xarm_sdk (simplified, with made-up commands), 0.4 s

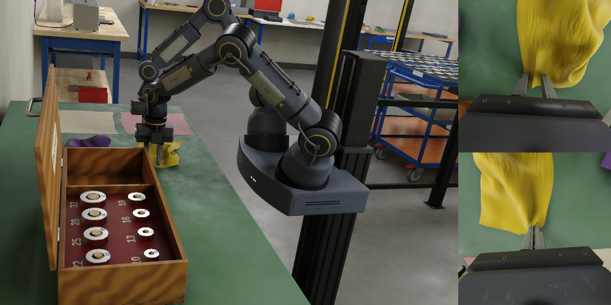R 465 -278 27, 0 14 -99, 100 -1 0, 2. L 475 -73 14, 0 0 -100, -100 1 0, 27. Base. Camera 723 1292 616, -32 -87 -37, -95 30 12
right.set_servo_cartesian([465.4, -278.0, 27.0, -179.9, -8.3, 89.5])
right.set_gripper_position(14)
left.set_servo_cartesian([474.9, -72.8, 13.6, -179.9, 0.2, -90.3])
left.set_gripper_position(212)
base.move(0.0, 0.0, 0.0)

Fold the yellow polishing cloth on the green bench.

right.set_servo_cartesian([465.5, -278.2, 27.0, -179.9, -8.2, 89.4])
right.set_gripper_position(0)
left.set_servo_cartesian([474.4, -72.0, 9.8, -180.0, 0.2, -90.3])
left.set_gripper_position(137)
